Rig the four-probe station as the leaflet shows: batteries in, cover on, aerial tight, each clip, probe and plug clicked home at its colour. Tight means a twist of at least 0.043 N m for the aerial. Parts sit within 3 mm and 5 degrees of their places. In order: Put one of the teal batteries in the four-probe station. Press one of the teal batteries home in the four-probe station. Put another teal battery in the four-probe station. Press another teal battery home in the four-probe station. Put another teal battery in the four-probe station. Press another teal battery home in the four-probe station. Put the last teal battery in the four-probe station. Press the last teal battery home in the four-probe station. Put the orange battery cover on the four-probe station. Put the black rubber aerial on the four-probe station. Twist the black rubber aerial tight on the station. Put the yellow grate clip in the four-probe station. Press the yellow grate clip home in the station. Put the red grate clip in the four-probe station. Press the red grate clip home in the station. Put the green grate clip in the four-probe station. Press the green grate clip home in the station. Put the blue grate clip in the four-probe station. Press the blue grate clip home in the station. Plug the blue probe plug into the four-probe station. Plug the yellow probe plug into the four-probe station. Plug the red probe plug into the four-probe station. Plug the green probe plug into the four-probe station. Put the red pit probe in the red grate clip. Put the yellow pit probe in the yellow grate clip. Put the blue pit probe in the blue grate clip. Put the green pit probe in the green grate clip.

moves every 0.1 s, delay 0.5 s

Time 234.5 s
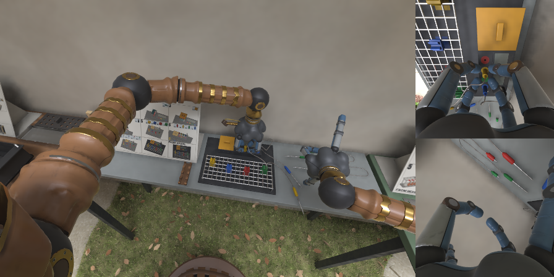C550 R616649360539553575412498547017t500482663i646500657m500518663r354500657e671593248 L547675386501600501442500582031t500525679i525500679m500475679r475500679e446582365

R524505512485526519500 L500481499e501489501
R525509513489532520500 L500479500e502489501
R525512513492536520500 L501479499500501500500e504490501
R522516511493536519500e489521520 L508475500500503500500e511488501
R520519509493535518500e489520518 L517470501500507501500
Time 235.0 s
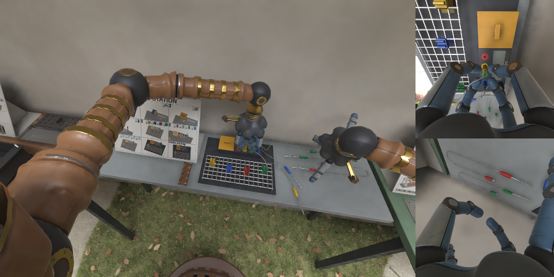C550 R628651365535583543426497567017t500482663i646500657m500518663r354500657e671585257 L547669386501600501442500582029t500524679i524500679m500475679r476500679e445579365

R515530507495529515500e488526513 L524465502499509501500
R510546504497519509500e488529508 L528462502499511501500
R504547502499511505500 L526466501500510500500
R500536500500507502500 L520473501500507500500
R498520499500503501500 L510484500500504500500
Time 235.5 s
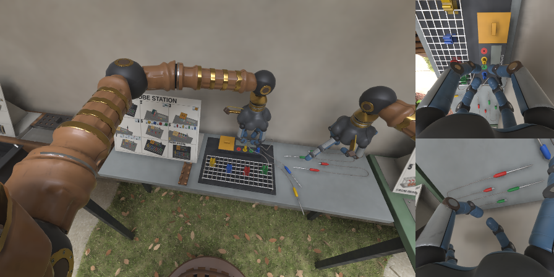C550 R641658371514599508483495598017t500482663i646500657m500518663r354500657e666595267 L550657386501600501445500584029t500524679i524500679m500475679r476500679e449571365

R498507499 L503492499
R499500498501500499500
hold
R499499499
L499500499
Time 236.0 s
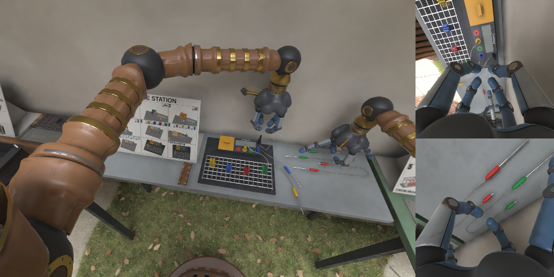C550 R644679372500600500513500599017t500482663i646500657m500518663r354500657e660607269 L563640388500600500460500592029t500524679i524500679m500475679r476500679e461564364

hold
L499500500
L499500500
hold
hold
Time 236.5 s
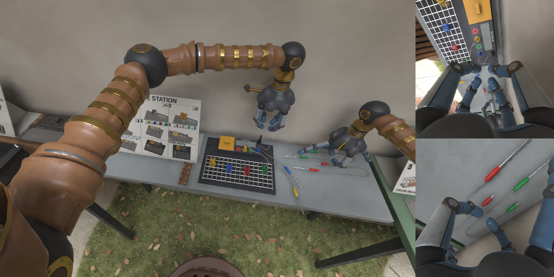C550 R644680372500600501513499599017t500482663i646500657m500518663r354500657e661608268 L564639388500600500460500592029t500524679i524500679m500475679r476500679e461564364

R498499499
R492504499
R485509499499500500500
R479514498
R477516498500501500500e493509507
R483516498
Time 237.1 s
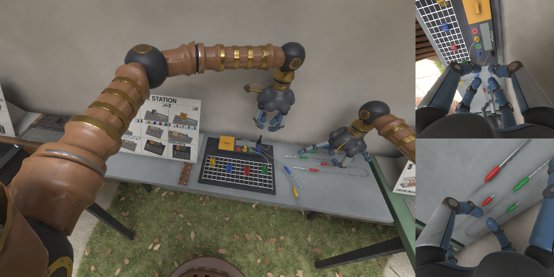C550 R644680372500600501513499599017t500482663i646500657m500518663r354500657e661608268 L564639388500600500460500592029t500524679i524500679m500475679r476500679e461564364

R492513499500500500500
R497511499
R498509499
hold
R499500499
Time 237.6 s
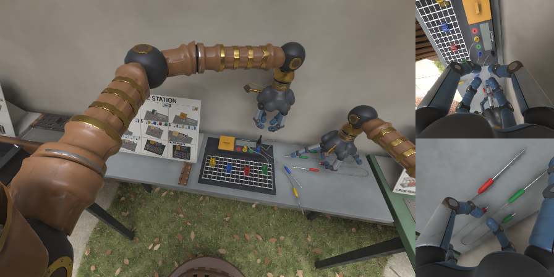C550 R636688372500600500514500599017t500482663i646500657m500518663r354500657e658612270 L564639388500600500460500592029t500524679i524500679m500475679r476500679e461564364

hold
hold
hold
Rt500505500m500495500
hold
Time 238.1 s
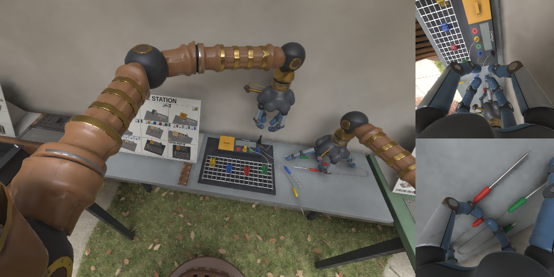C550 R635693372500600500513500599016t500482663i646500657m500518663r354500657e657614270 L564640388500600500460500592029t500524679i524500679m500475679r476500679e461564364

Rt500505500m500495500
Rt500505500m500495500
Rt500505500m500495500
Rt500505500m500495500
Rt500500499m500499500
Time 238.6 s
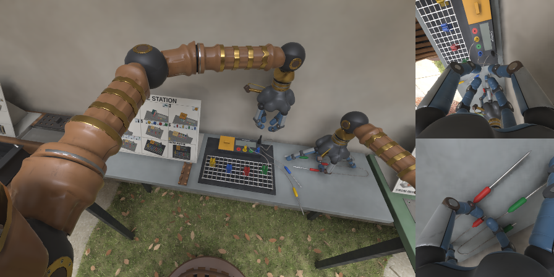C550 R635693372500600500513500599012t500485663i646500657m500516663r354500657e657614270 L564640388500600500460500592029t500524679i524500679m500475679r476500679e462564364

Rt500502498i499500502m500496497r502500502
Rt500504497i495500504m500493495r507500506
Ri492500506
Ri492500506r508500506
Ri492500506m500495497r508500506
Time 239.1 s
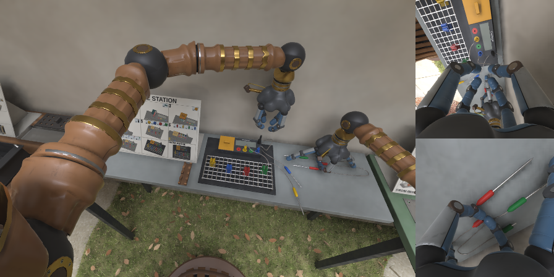C550 R635692372500600500513500599000t500491663i646500657m500510663r354500657e657614270 L564639388500600500460500592029t500524679i524500679m500475679r476500679e462564364

Ri493500505r508500506
Ri493500505r508500506
Ri492500505m500495497r508500506
Ri492500505
Ri492500505m500495496r508500506
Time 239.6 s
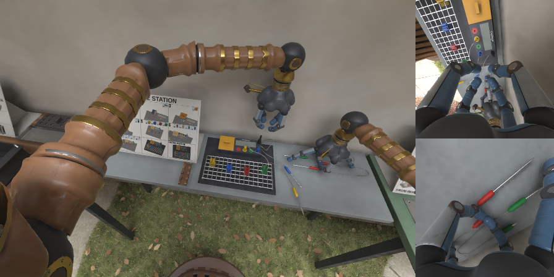C550 R635693372500600500513500599000t500492663i638500663m500509662r359500662e657614270 L564640388500600500460500592029t500524679i524500679m500475679r476500679e461564364

Ri492500505
hold
R499500499t500506495m500491493
R499497499i494500504m500490492
R498494499t500507495
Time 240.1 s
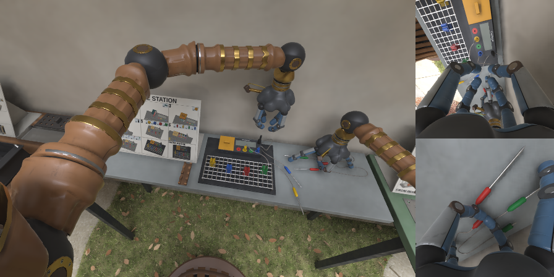C550 R635692372500600500513500599000t500492662i634500666m500508662r362500664e657614270 L564640388500600500460500592029t500524679i524500679m500475679r476500679e462564364

R498492499i495500503m499489491
R499489499t500508494i494500504m499488491r505500503
R499486499t500505496i493500504m499492494r505500503
R499481499t500504497i493500504m500494495r505500503
R499474499i492500504r506500503e504487505
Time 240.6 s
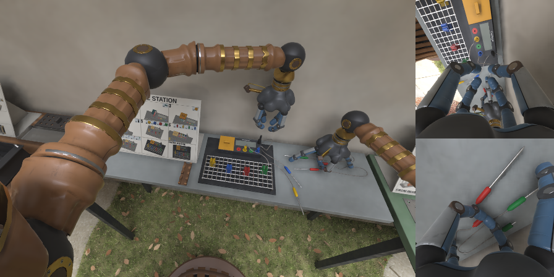C550 R635691372500600500514500599000t500493662i630500669m501508662r366500667e658614270 L564640388500600500460500592029t500524679i524500679m500475679r476500679e462564364

R499471499r505500503e505484506
R499472500r505500502
R499479500m499493495r504500502
hold
Rr504500502
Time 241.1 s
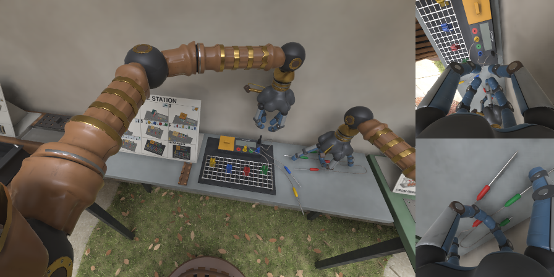C550 R635684372500600500514500599000t500493662i621500674m500508662r373500672e659610270 L564639388500600500460500592029t500524679i524500679m500475679r476500679e461564364

R499499499
hold
Ri498500500r503500501
Ri490500504r503500501
Ri490500504r503500501
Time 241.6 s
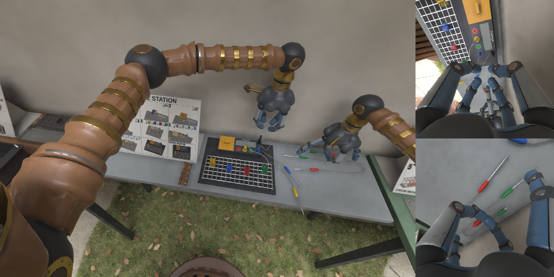C550 R635674372500600500513500599000t500493662i616500677m500508662r380500675e661606270 L564639388500600500460500592029t500524679i524500679m500475679r476500679e461564364

Ri490500504r503500501
Ri492500503r503500501
Ri494500502r503500501
Ri496500501r503500501
hold
hold
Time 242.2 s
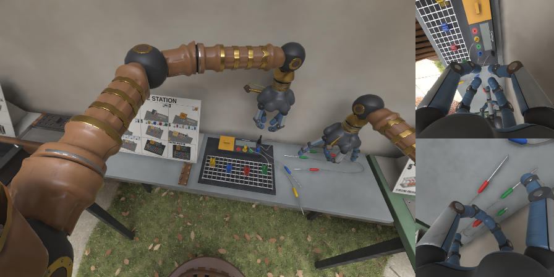C550 R635674372500600500513500599000t500493662i607500680m500508662r386500678e661606270 L564639388500600500460500592029t500524679i524500679m500475679r476500679e461564364

hold
R495498498500494497500 Lt500501500
R491496496501487494500
R486494494501479491500
R483492493501473487500e504482507
R480488492504470484500e506478505
R480483491506470482500e508478499
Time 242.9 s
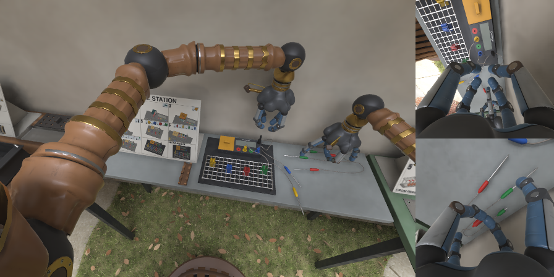C550 R635674372501600500512500599000t500493662i600500682m500508662r390500679e661605271 L564640388500600500460500592029t500524679i524500679m500475679r476500679e461564364

R481479489509471481500e508479495
R481477490512472480500e509477492
R481477490514473480500e509478490
R481477489515475480500e508477491 L500499499
R481480489517480482500e506478494 L506498498
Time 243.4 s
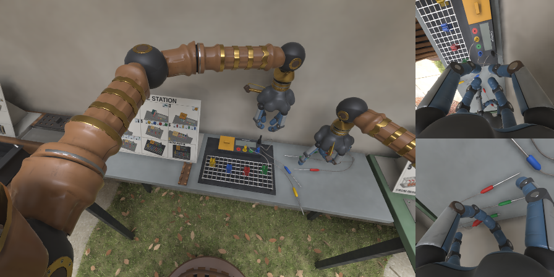C550 R627669369522597510466498594000t500493662i600500682m500508662r390500679e664596271 L564639388500600500460500592030t500525679i524500679m500475679r476500679e461564364

R482483490520485485500e502490495 L512497497
R482486491521488486500e501503496 L519496495500501500500
R483487491521489487500 L527494494
R484489492521489487500 L533493493500500500500e537497490
R483492491521491487500 L536493493e542497488
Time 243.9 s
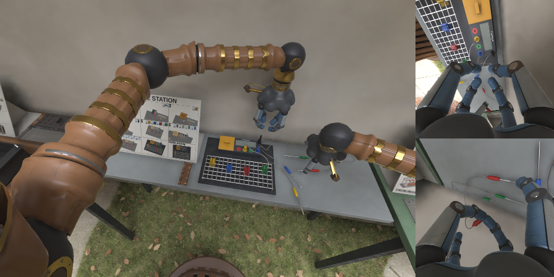C550 R618657365542576549424500565000t500493662i600500682m500508662r390500679e669583266 L565639388500600500460500592030t500525679i524500679m500475679r476500679e463564364

R480496490522494488500 L540492493e545500484
R477498490522495490500 L541492492e549500481
R480501492520496492500e489540503 L544492491e553500476
R484500494517497493500e490540491 L545490491e556497470
R493502500510499495500e494534483 L536493487
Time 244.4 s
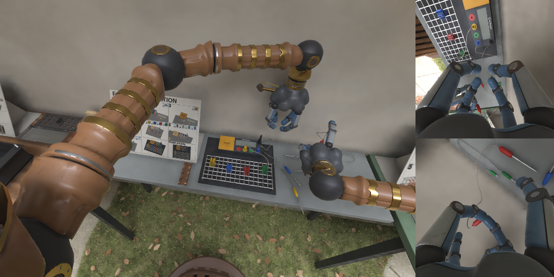C550 R609648362541539582411500545000t500493662i600500682m500508662r390500679e669586264 L579637386500600499461500592030t500525679i524500679m500475679r476500679e480562360

R501501509e497522481 L522494485
R505500517e499515482 L505497483
R507500521e500506491 L494498481
R507500521 L490499481
R507499518 L491501482
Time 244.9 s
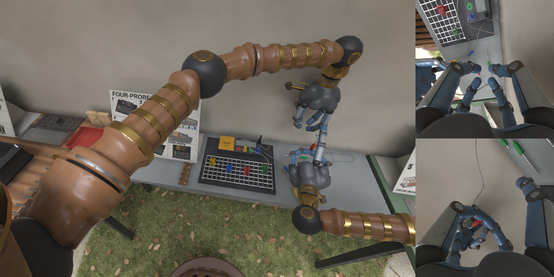C550 R599647358537502593407500537000t500493662i600500682m500508662r390500679e663606263 L603633381499600499461501592030t500525679i524500679m500475679r476500679e505561347

R506499511 L494504486
R503499505 L497507491
L498509496
L498510498
L498508499
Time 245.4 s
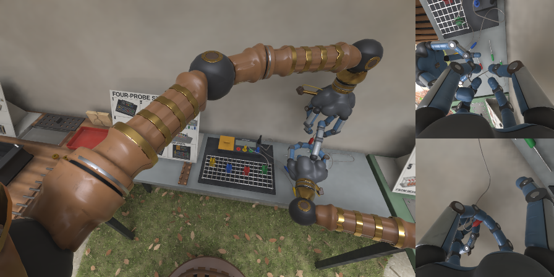C550 R603647368538500593407501538000t500493662i600500682m500508662r390500679e663609260 L605632372500600500461500592030t500525679i524500679m500475679r476500679e501561350

L498505499
hold
hold
hold
hold
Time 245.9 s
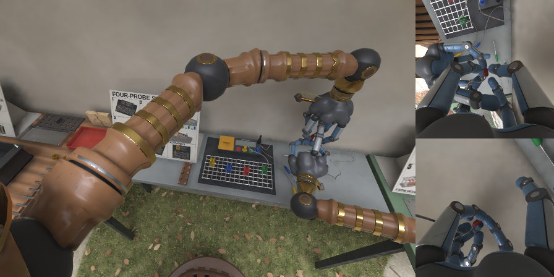C550 R604647371538501593407501538000t500493662i600500682m500508662r390500679e663609260 L604637369500600500461500592030t500525679i524500679m500476679r476500679e500564351

hold
L498498499
hold
hold
hold
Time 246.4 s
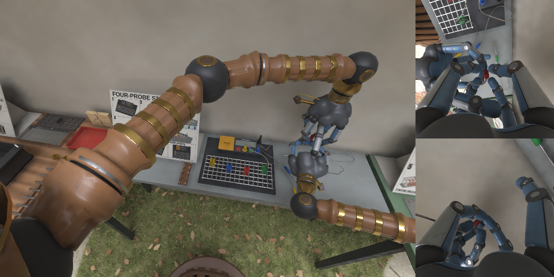C550 R604647371538501593407501538000t500493662i600500682m500508662r390500679e663609260 L604638369500600500461500592030t500525679i524500679m500476679r476500679e500564351

hold
L499499501t500495500i494500500m500505500r505500500
L500500502
Lt500495500i494500500m500505500r506500500
L499499499t500495500i494500500m500505500r506500500
